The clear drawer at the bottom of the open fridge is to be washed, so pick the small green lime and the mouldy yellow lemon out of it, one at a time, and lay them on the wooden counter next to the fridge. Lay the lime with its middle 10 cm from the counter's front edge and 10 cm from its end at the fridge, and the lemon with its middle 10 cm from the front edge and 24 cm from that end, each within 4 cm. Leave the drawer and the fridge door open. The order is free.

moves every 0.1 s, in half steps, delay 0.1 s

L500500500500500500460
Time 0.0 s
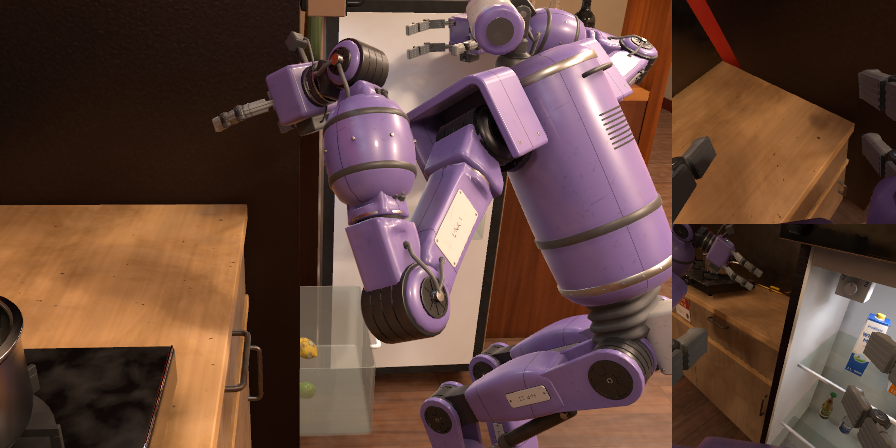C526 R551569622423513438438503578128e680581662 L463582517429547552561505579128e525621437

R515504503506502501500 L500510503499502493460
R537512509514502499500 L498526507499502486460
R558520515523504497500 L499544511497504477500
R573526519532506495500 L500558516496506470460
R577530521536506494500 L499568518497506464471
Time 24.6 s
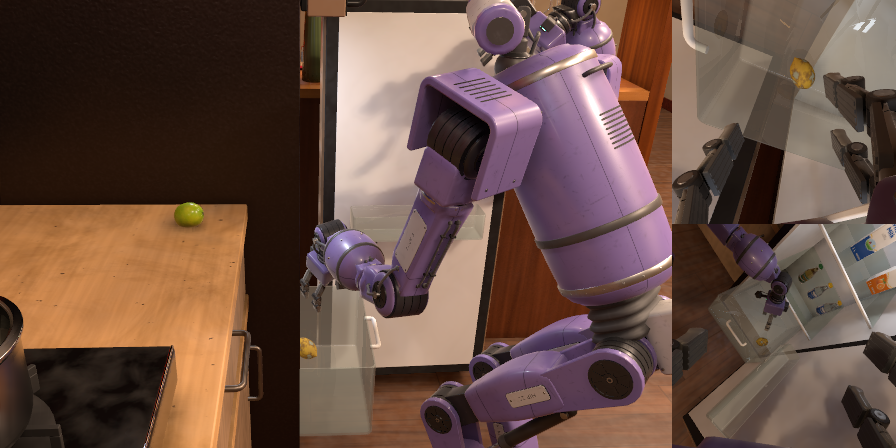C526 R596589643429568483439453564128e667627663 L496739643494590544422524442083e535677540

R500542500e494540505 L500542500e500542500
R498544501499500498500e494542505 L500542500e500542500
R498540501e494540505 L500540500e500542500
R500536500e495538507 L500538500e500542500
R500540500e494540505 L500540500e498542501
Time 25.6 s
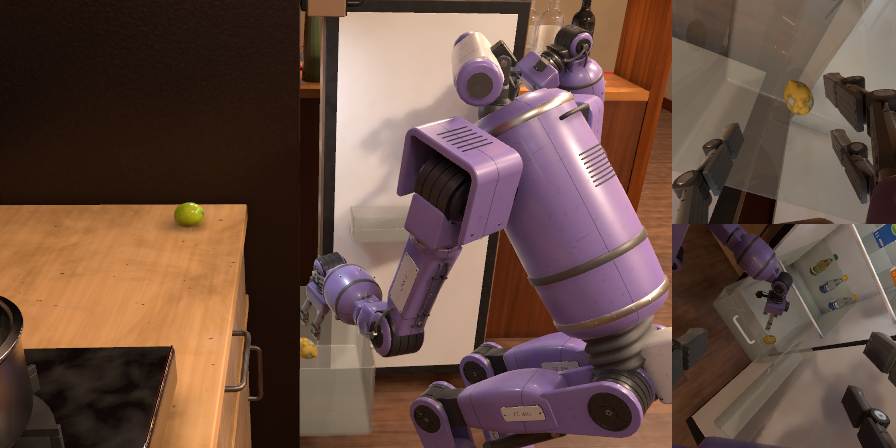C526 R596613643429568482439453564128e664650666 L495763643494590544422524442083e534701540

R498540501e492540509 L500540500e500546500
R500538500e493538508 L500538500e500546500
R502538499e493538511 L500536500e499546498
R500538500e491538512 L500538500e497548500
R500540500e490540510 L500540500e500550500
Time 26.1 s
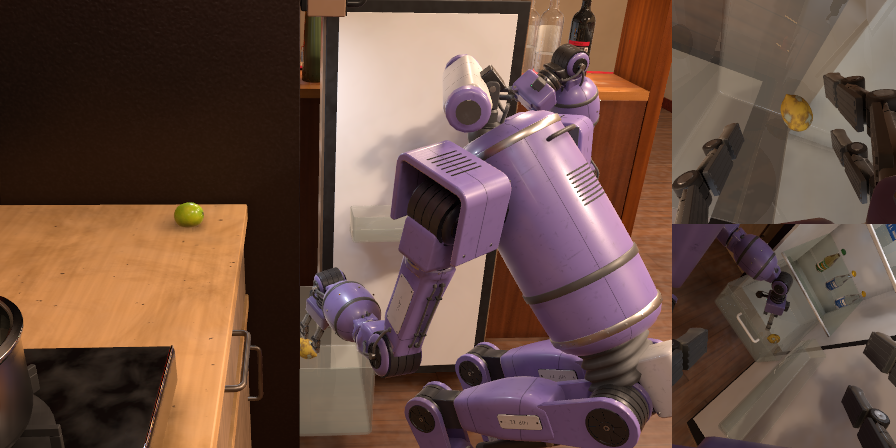C526 R596624643429568482439453564128e661661668 L495773643494590544422524442083e534714540

R500540500500500500500e490540510 L498540501e500548500
R502538499e490538513 L500536503e497548500
R502532499e490530516 L498530501e497550500
R502522499e491520517 L498522501e499544498
R500512500e491512512 L498510501e500526500
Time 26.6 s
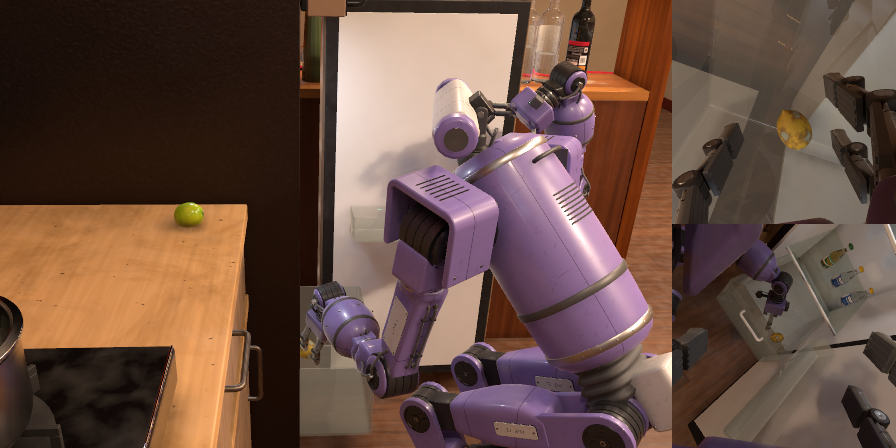C526 R597634643429568483440453565128e659672672 L495783643494590544422524442083e534727540

R502504499501500502500e492506506 L498502501501500502500e500508500
hold
hold
L500504503
L492510519501502507500
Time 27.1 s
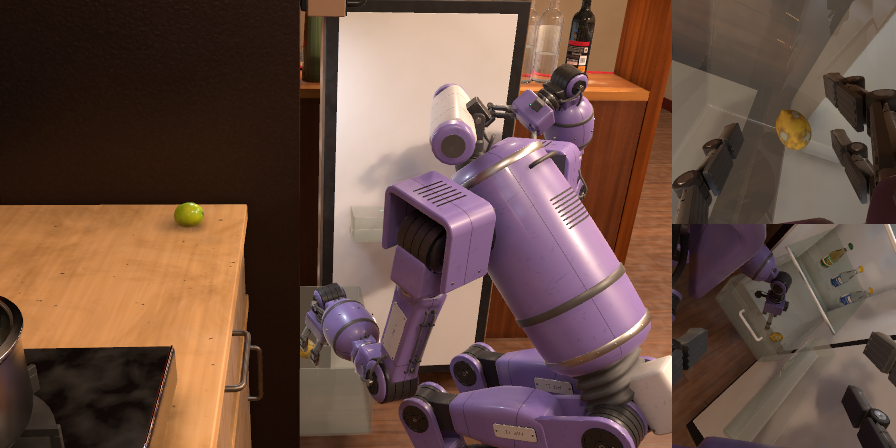C526 R597635643428568483440452564128e657673673 L495784644494589545422523442083e534731540

L484518538500504516500
L482524548499506518500
L481528550500506520500
L480530552500504520500
L480534552499504518500
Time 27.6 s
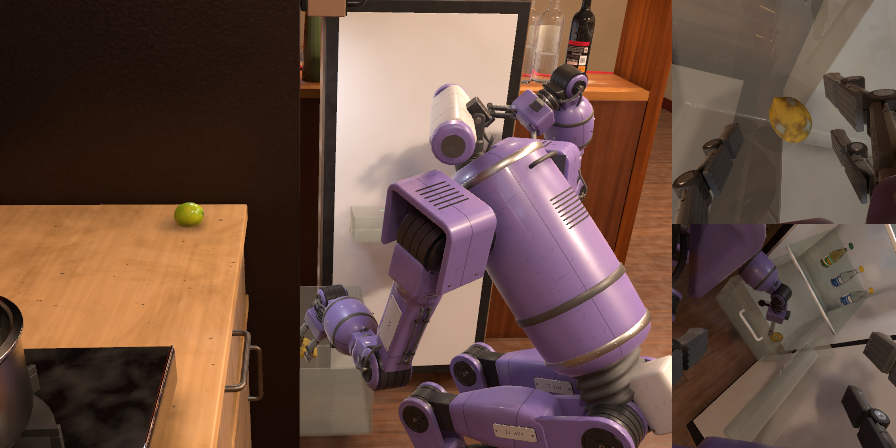C526 R597635643428568483440452564128e657673673 L490790655482588545417511446083e531729547

L480536549498504517500
L482538545500504516500
L483538539500504513500
L483538534499502508500
L487532526
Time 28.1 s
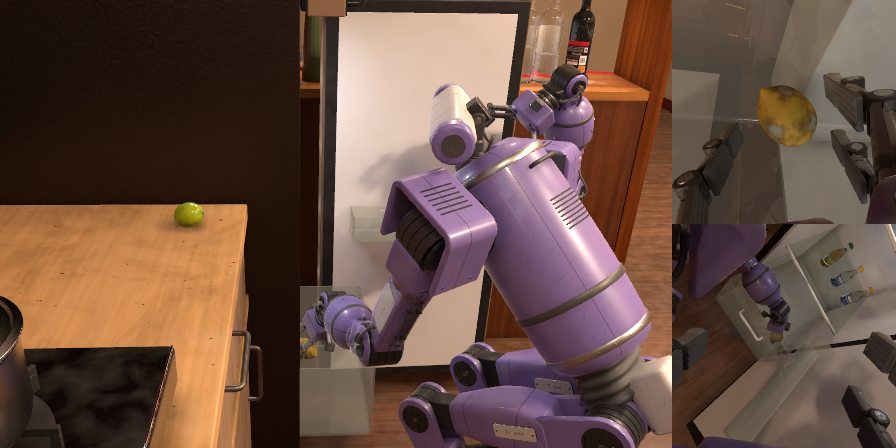C526 R597635643428568483440452564128e657673673 L484800667472585544414499449083e528724562

L492524516501500502500
L497512505
L498504501
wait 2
L502500499500500500467
hold
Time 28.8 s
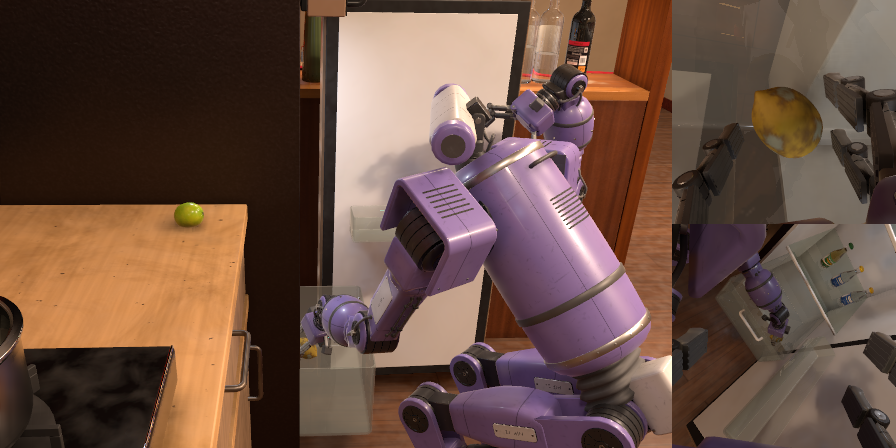C526 R597635643428568483440452564128e657673673 L483804670471585545414498449083e526721568

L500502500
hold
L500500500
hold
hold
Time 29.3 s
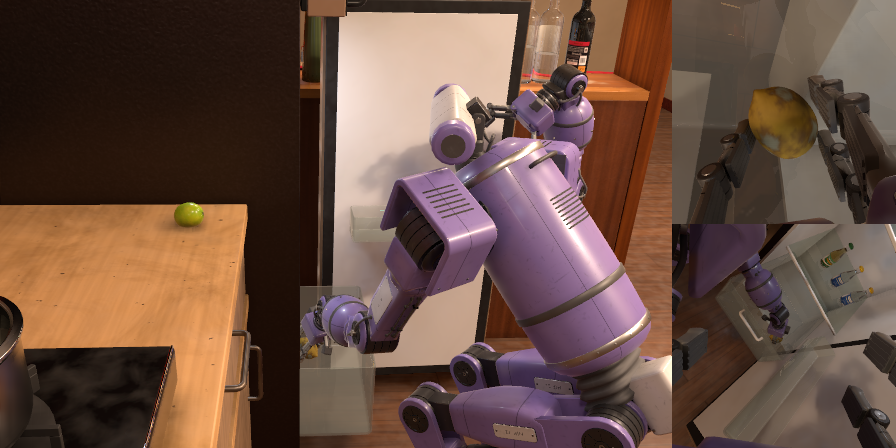C526 R597635643428568483440452564128e657673673 L483804670471585545414498449056e526721568

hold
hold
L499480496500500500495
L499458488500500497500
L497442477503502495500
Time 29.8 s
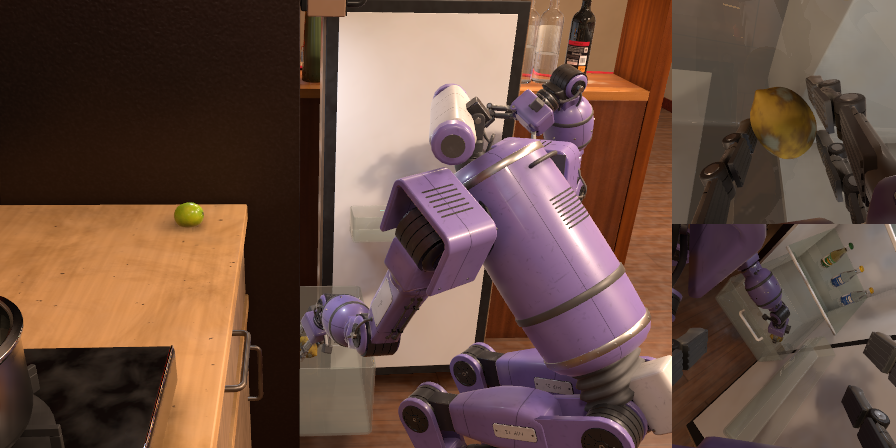C526 R597635643428568483440452564128e657673673 L483801669471585545414498449054e526721567

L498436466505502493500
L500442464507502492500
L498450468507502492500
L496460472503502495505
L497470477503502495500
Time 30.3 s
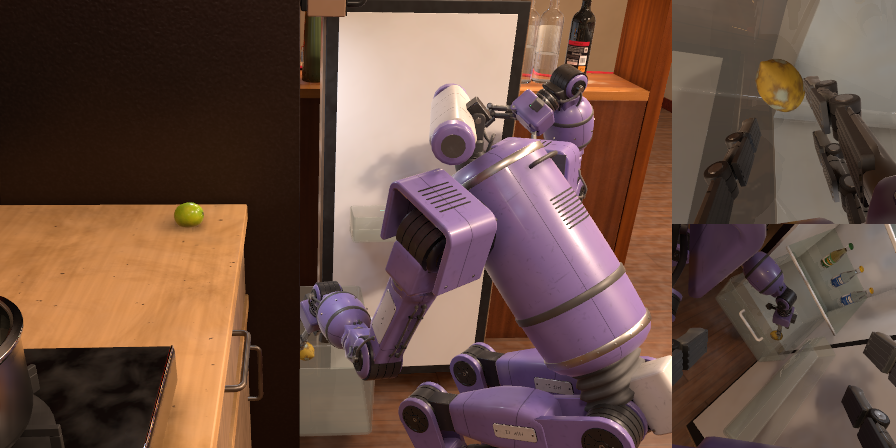C526 R597635643428568483440452564128e657673673 L482785661477584549413506450049e526727553

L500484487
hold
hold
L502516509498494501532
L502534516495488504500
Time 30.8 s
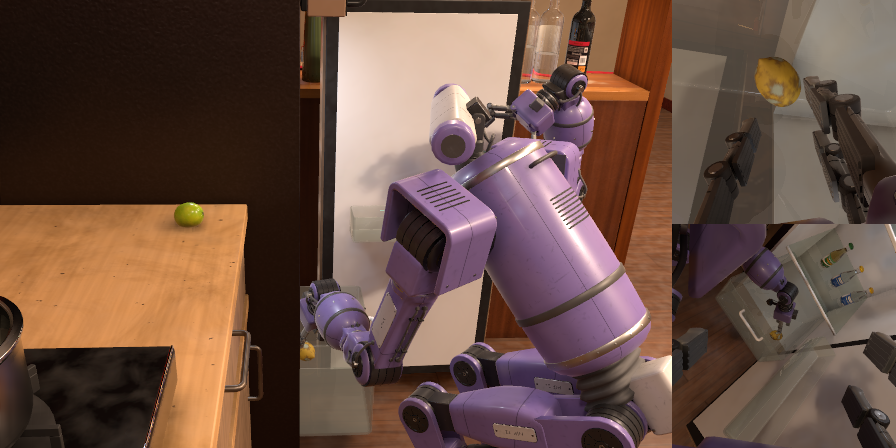C526 R597635643428568483440452564128e657673673 L482783659479584550413508451052e526728549

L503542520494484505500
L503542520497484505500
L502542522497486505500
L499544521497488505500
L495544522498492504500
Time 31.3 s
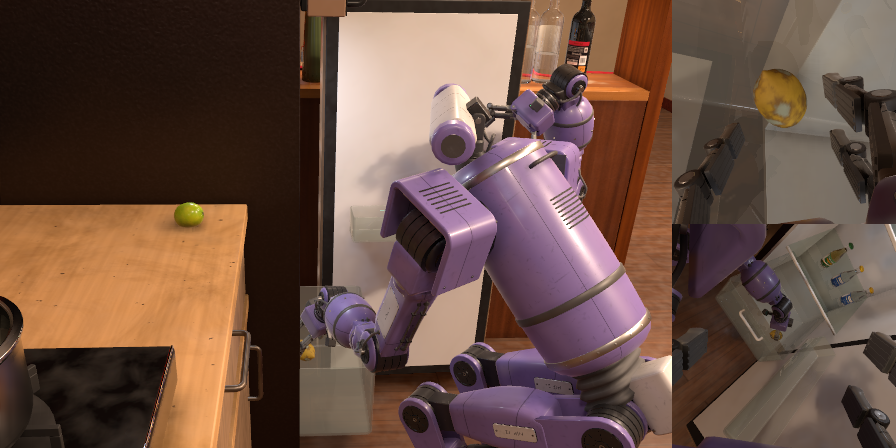C526 R597635643428568483440452564128e657673673 L483794665469585543421502439081e530725559

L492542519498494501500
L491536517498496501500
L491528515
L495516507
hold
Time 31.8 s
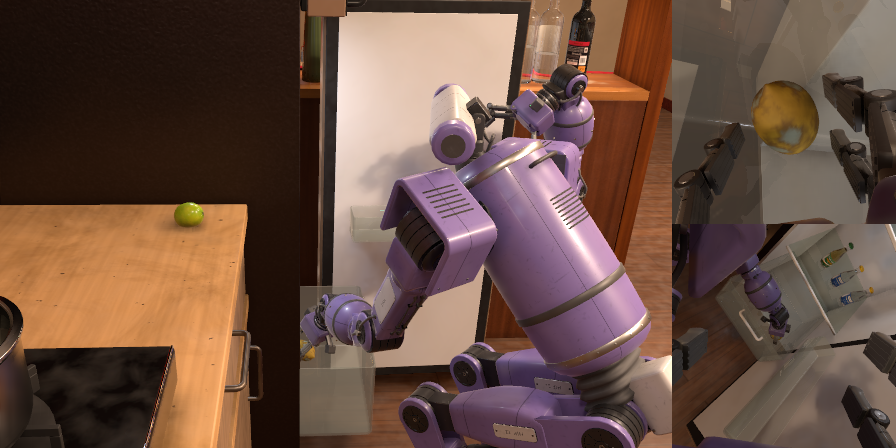C526 R597635643428568483440452564128e657673673 L481804669466585541423500436081e528720570

hold
hold
L500500500500498500466
hold
hold
hold
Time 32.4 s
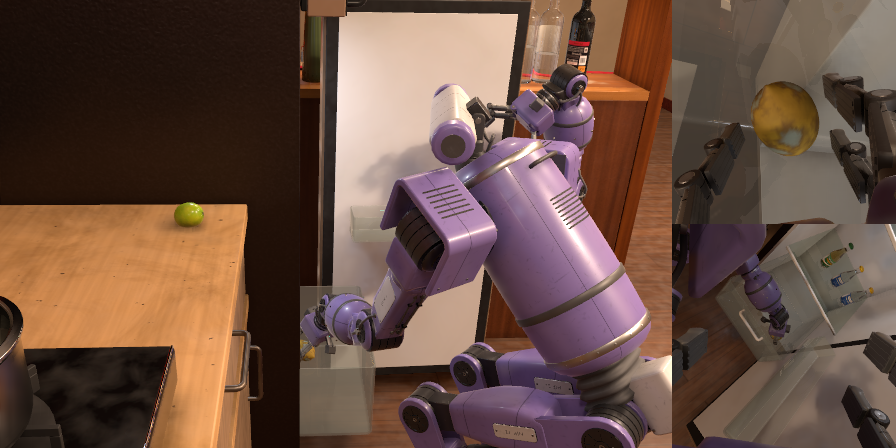C526 R597635643428568483440452564128e657673673 L481804669465584541424500435081e528720571

hold
hold
hold
hold
hold
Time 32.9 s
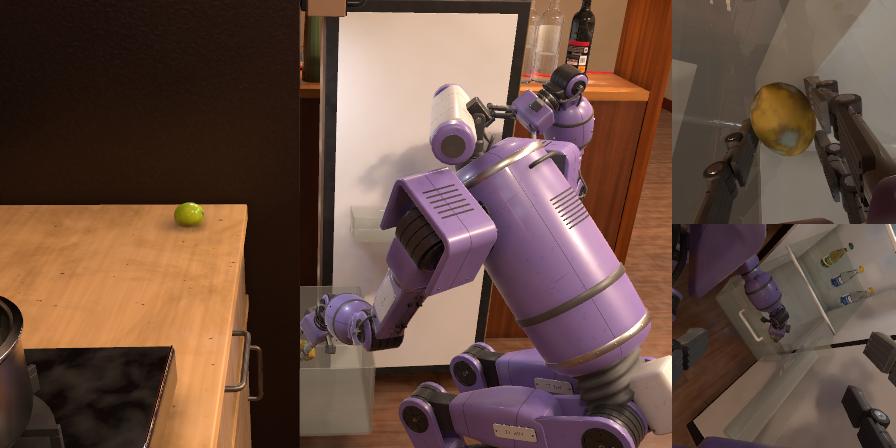C526 R597635643428568483440452564128e657673673 L481804669465585541424500435050e528720571

hold
L499488498502502499493e509506493
L498472494e511512481
L495456491502500496500
L492448483503502495504
L491444479505502493500
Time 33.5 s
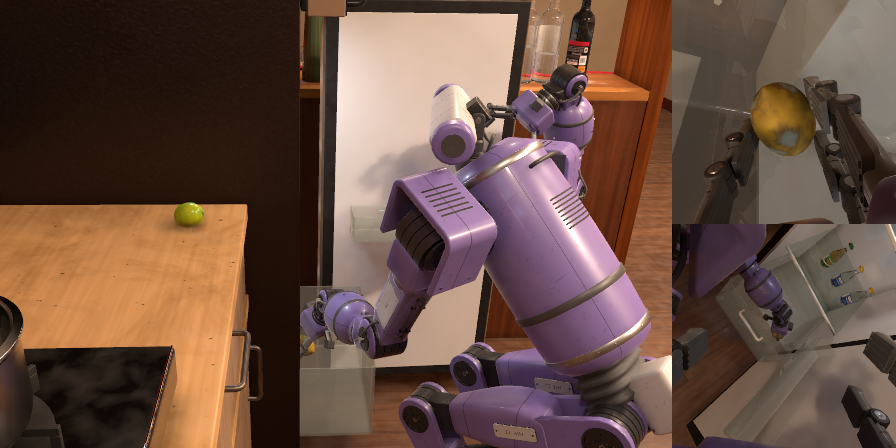C526 R597635643428568483440452564128e657673673 L480797668468585542423503436049e530722567

L489446476504502492500
L487448477505504491500
L487452477505504491500
L490458477505504493500
L492464483505502493500
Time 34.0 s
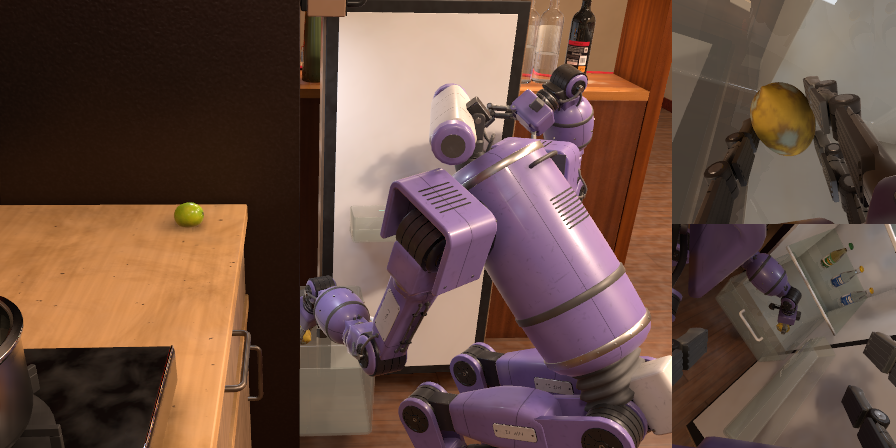C526 R597635643428568483440452564128e657673673 L477783661476585547422512439049e529726557

L494480489
hold
hold
hold
hold
R500494500 L500494500
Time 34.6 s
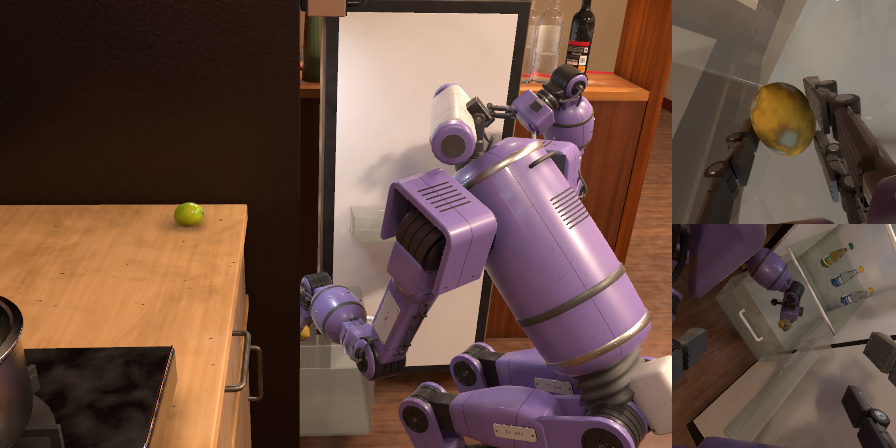C526 R597635643428568483440452564128e657673673 L476779659478585549422514439049e528727554

R502486499e496486501 L500484500e499484498
R502476499e494478499 L498472501e500468500
R502466499e495470497 L498462501e501456502
R502460499501500502500e498462497 L500458500e503452500
R502452499e499454498 L500452500e503450500
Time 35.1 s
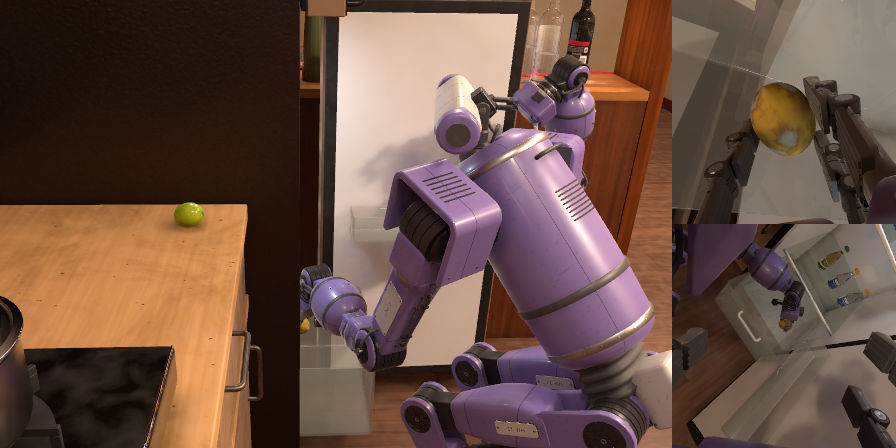C526 R597628643428568483440452564128e657668673 L476772659478584549422514440049e528721554

R502452499e500452497 L500452500501500502500e503450500
R500454500e500456497 L500454500e503448500
R500456500e501458494 L500454500e501448502
R500458500e501460494 L500456500e501448502
R500460500e501460494 L500458500e501450502
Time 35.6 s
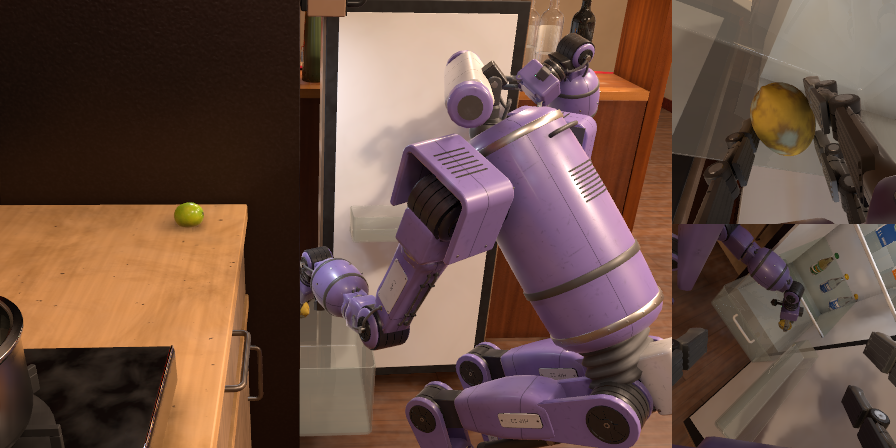C526 R597615642428567483440452564128e657655673 L476759660477584549422514440049e529707554

R500462500e502464493 L500462500e501452502
R500460500e503462495 L500460500e501452502
R500462500e501462494 L500460500e501452502
R500460500e502462496 L500460500e501452502
R500462500e502462496 L500462500e501454502
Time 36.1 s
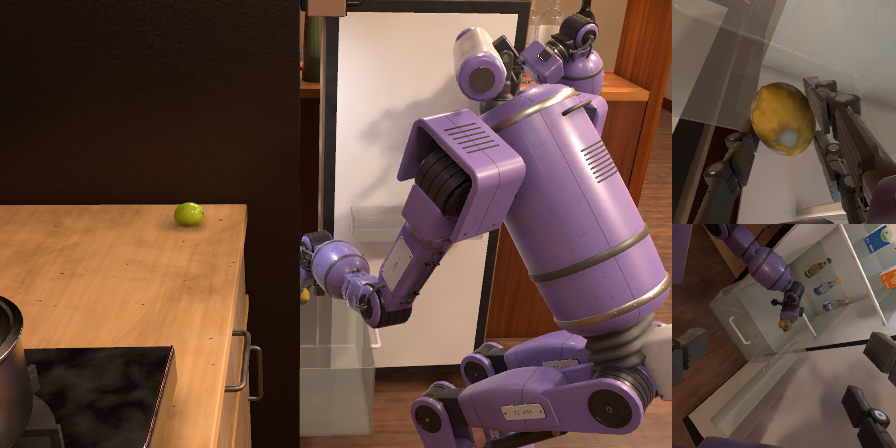C526 R597604642428567483440452564128e657645671 L476748660477584549422514440049e529693555

R500460500e502460496 L500460500e501456502
R500460500e502462496 L500462497e501456502
R500460500e502460496 L500460500e501454502
R500460500e500460497 L500458500e500454503
R498460501e500460497 L500458500e501456502
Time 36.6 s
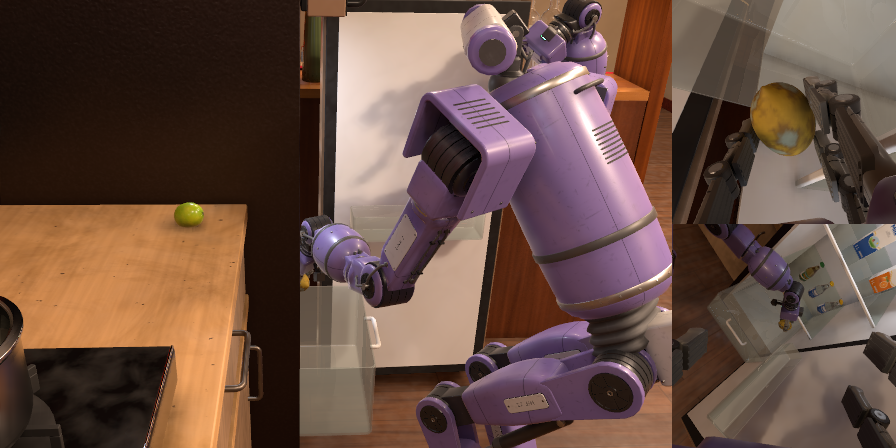C526 R597593642428567483440452564128e658634670 L476737660477584549422514440049e529680555

R498460501e500462497 L502460499e501456502
R500456500e502456499 L500458500e500456500
R500456500e502456499 L500456500e498456501
R500458500e502458499 L500458500e500456503
R500460500e502460499 L502460499e501456502
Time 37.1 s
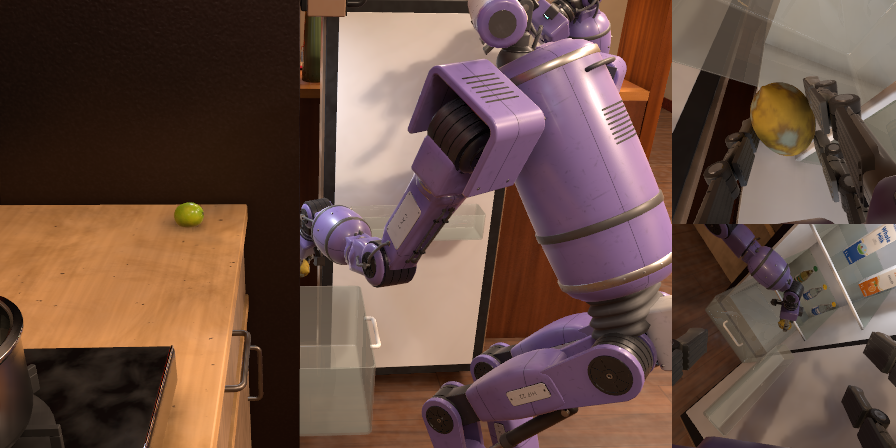C526 R597581643428567483440452564128e658622670 L476725660477584549422514440049e529668555

R500460500e500460497 L502460499499500498500e501456502
R500466500e499466496 L502466499e501456502
R500474500e498474494 L502476499e501458502
R498484501499500498500e499484496 L502486499e501472502
L502494499e503488500
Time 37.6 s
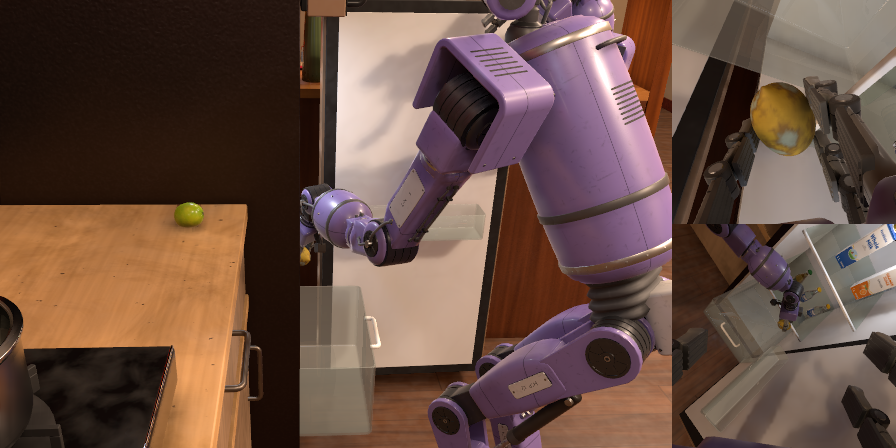C526 R597573643428567483440452564128e658612668 L476717659478584549422514439049e530656555

R500498500
hold
hold
hold
L511488476502502499500
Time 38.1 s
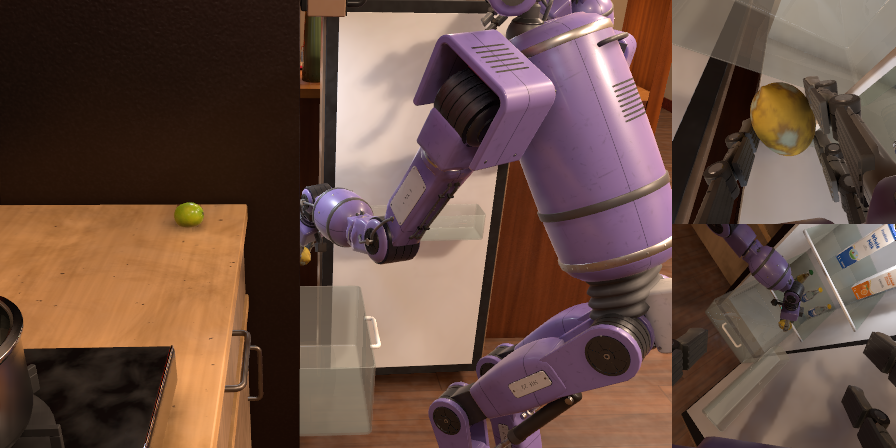C526 R597572643429568483440453564128e658611668 L477717659478584549422514439049e530655555

L528480448503502498500
L541476427505502496500
L550470418506504498500
L554468414506504498500
L555468411505504496500
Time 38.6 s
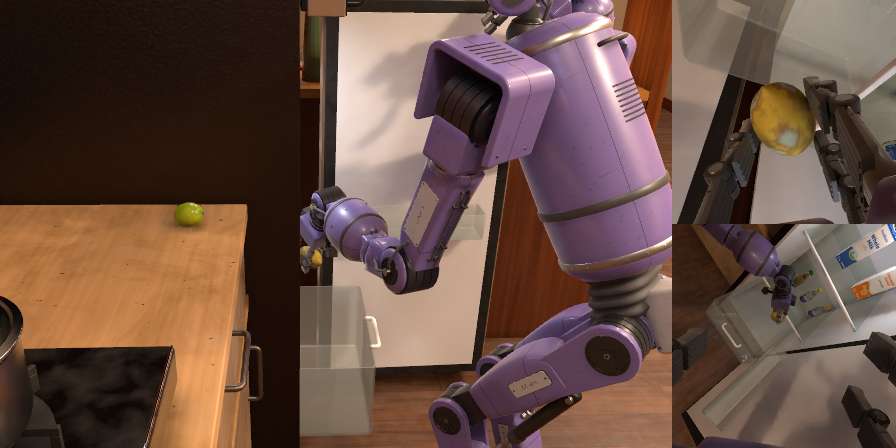C526 R597572643428568483440453564128e658611668 L486710642480583552421518442049e538663539

L552468411503504495500
L552466411505504496500
L549464410505504496500
L545464408503504495500
L538462406504504492500
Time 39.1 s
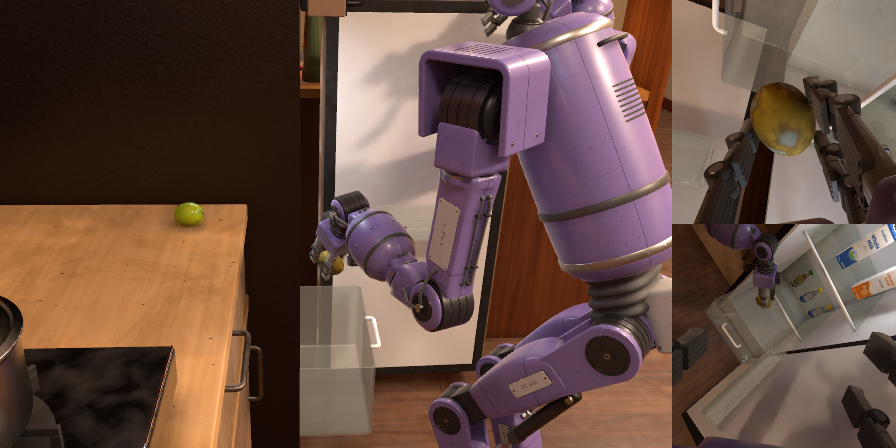C526 R597572643428568483440453564128e658611668 L500701618484581556419523445049e552667515

L531460404504504492500
L522458401502506493500
L512456402501506492500
L502452402503506490500
L493450404503506490500e495474425
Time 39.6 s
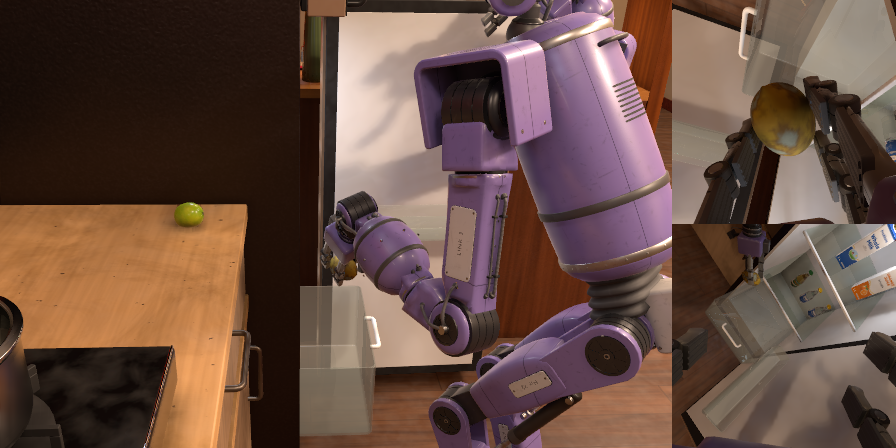C526 R597572643428568483440453564128e658611668 L507689591493580559419530449049e558664491

L484448406501506492500
L479446409499504493500
L473444411499504493500
L467440414499504496500
L462436420499504496500e468466449
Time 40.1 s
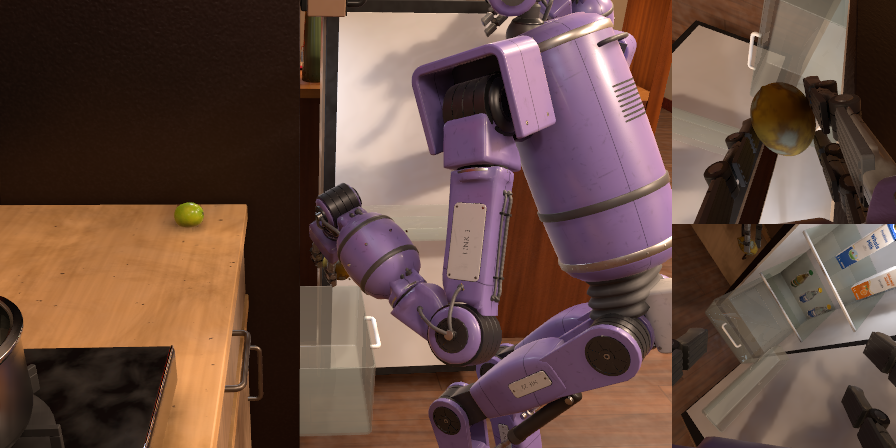C526 R597572643428568483440453564128e658611668 L502675566501580560419536453049e554655471

L461432424499502498500e467468458
L459428428498502501500e464466457
L457424432498500504500e461462460
L455422436496500508500e458462467
L453422440497500510500
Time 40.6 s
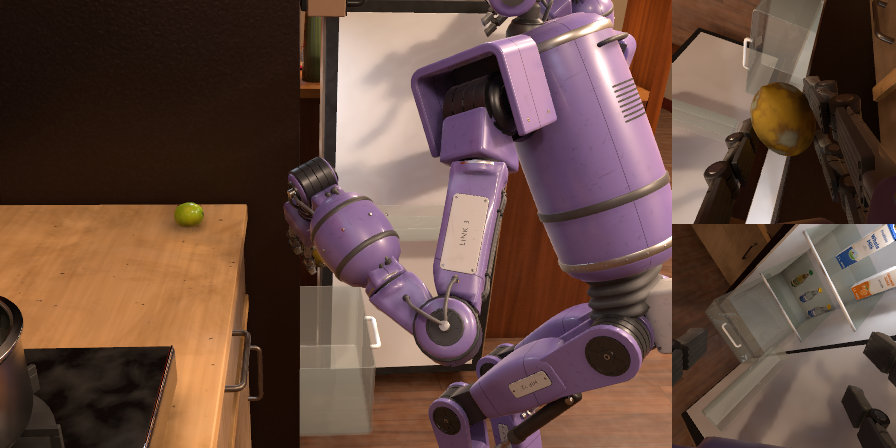C526 R597572643428568483440453564128e658611668 L491655546501581559418534454049e544646458

L451420444496498511500
L447420445494496512500e454440458
L442424446494496512500e457428452
L438428444496496514500e461438467
L434434445494496515500
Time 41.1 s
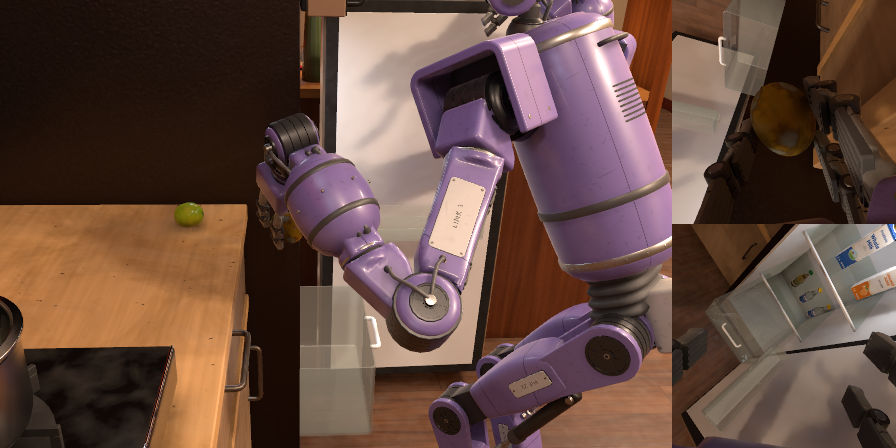C526 R597572643428568483440453564128e658611668 L476634531490583555416523451049e533631448

L428440445492496516500
L421450442491494515500
L417460440490494513500
L415474440490494513500
L415488440490494513500
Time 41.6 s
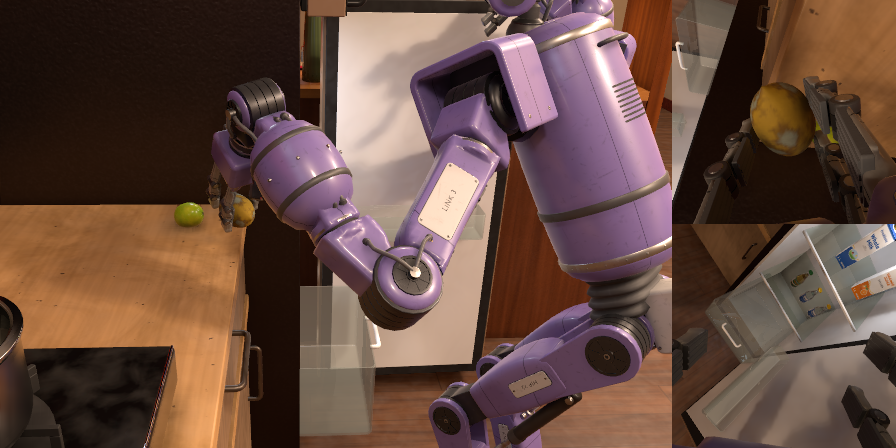C526 R597572643428568483440453564128e658611668 L458621516479585548416509447049e523619443

L418506445491494512500
L426524451491494512500e492500503
L446542464493494508500e502514506
L467548478495496504500
L484544490497498502500
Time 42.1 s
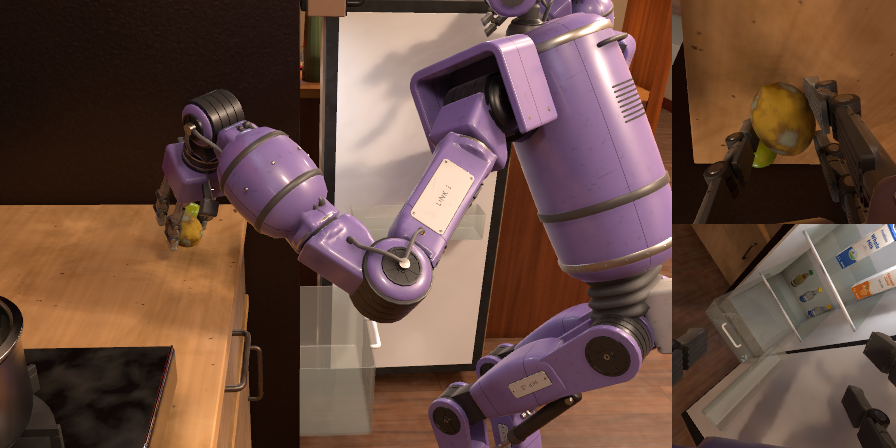C526 R597572643428568483440453564128e658611668 L437625502469586540418497443049e520616443

L495534497
L500518497
L502506499
hold
hold
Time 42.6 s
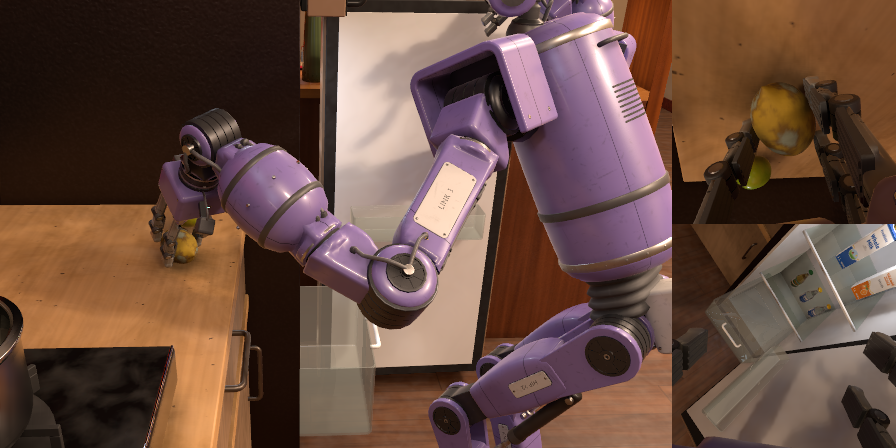C526 R597572643428568483440453564128e658611668 L435631501467586540419496442049e522618444

L500502500500500500534
hold
hold
hold
hold
hold
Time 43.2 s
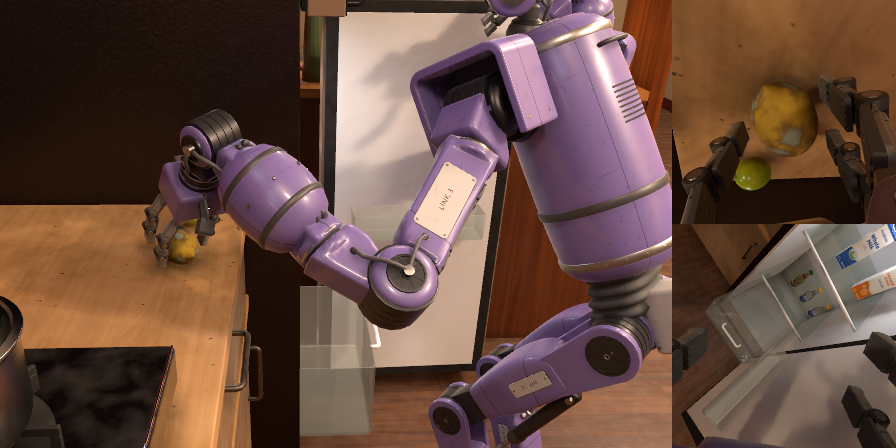C526 R597572643428568483440453564128e658611668 L435631501467586540419496442073e522619444

hold
hold
L503480498
L507458492
L510444487
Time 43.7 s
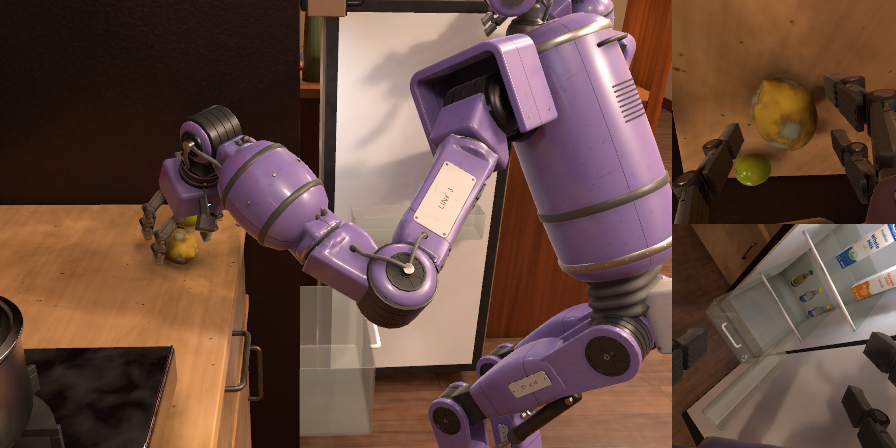C526 R597572643428568483440453564128e658611668 L436628500467586540419496442083e522618444

L512440486501500502500
L510438484
L510440484500500503500
L512444486500500503500e499468486
L510452487501500504500e507462479
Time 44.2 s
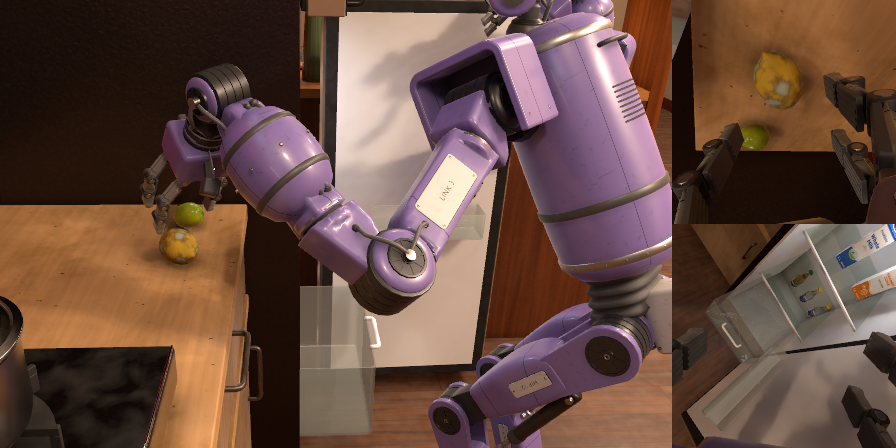C526 R597572643428568483440453564128e658611668 L439611496465585540419494442083e520611441

L507462489e506472485
L505470493501500502500e501486494
L502484496e499494498
Le499496498
hold
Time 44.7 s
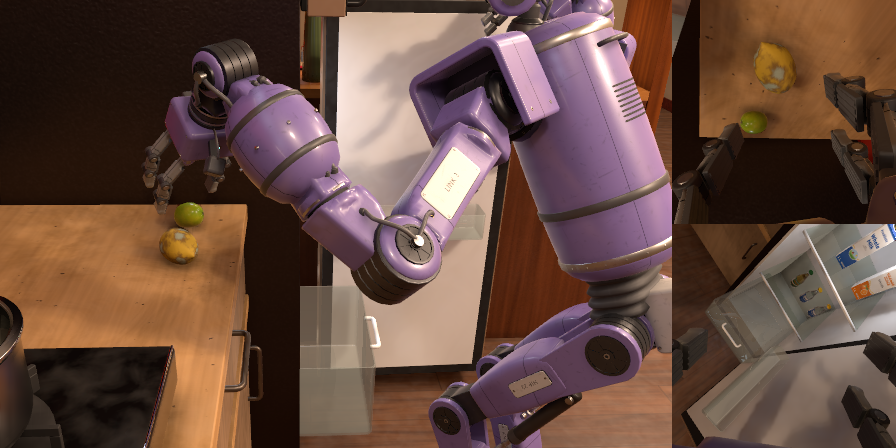C526 R597572643429568483440453564128e658611668 L441603494464584540419493442083e521605438

hold
hold
hold
hold
hold
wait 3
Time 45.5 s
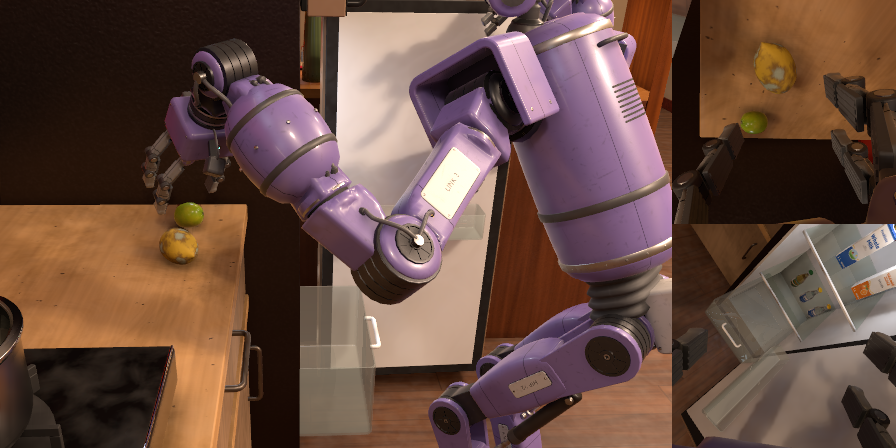C526 R597572643428568483440453564128e658611668 L441604494464584540419493442083e521605438

hold
hold
hold
hold
hold
hold
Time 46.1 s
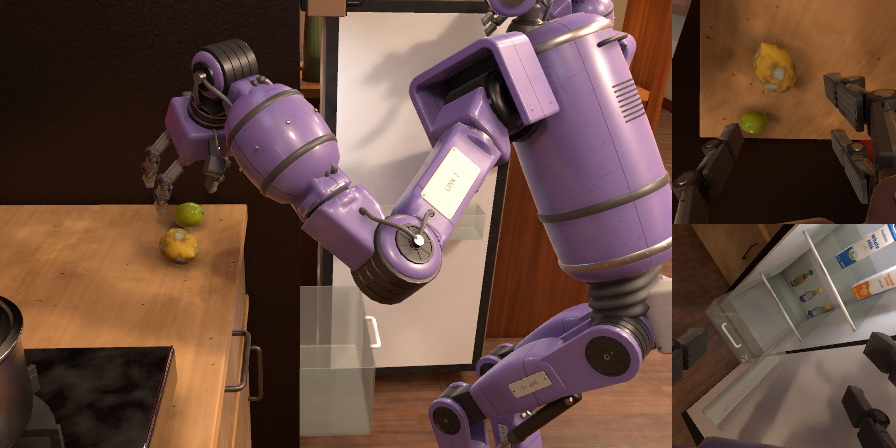C526 R597572643428568483440453564128e658611668 L441604494464584540419493442083e521605438

done
